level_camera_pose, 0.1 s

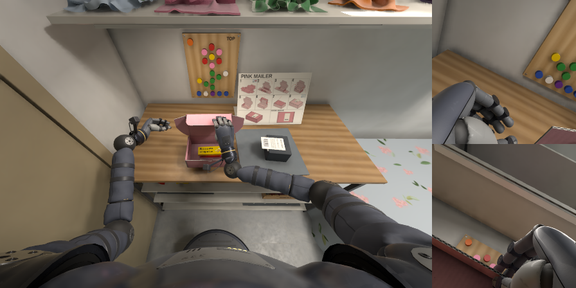R -3 450 469, -26 16 95, -5 -99 15, 0, tips 15 40 124, 21 53 125, 4 53 126, -13 52 123, -27 51 109. L -243 519 514, 78 47 42, 48 0 -88, 10, tips 15 -34 124, 21 -60 125, 4 -60 125, -13 -60 122, -27 -62 109. Base. Head 0 53. Camera 1449, 0 79 61, 100 0 0
R499613367474516595495401515000t500500500i500500500m500500500r500500500l500500500 L439630379578547542548500412010t500500500i500500500m500500500r500500500l500500500 B500500500 E500500

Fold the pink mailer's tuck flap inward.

R499614367473520594495402519000t503520491i499491496m500493497r501493497 L439630379578547542548500412011
